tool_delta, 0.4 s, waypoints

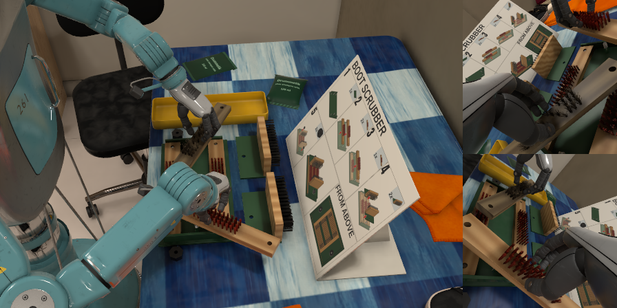R -54 813 605, -1 100 -1, 47 1 88, 24, tips 15 28 124, 24 66 126, 6 67 125. L -95 818 847, 0 100 1, -91 0 42, 24, tips 15 -28 124, 24 -66 125, 6 -67 125. Base. Camera 1677, -1 73 69, 100 2 0

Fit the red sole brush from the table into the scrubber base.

R550558503500500555485t502514496i499492498m500493498 L415528505500501557485t502479494i498510497m500508497 B500500500
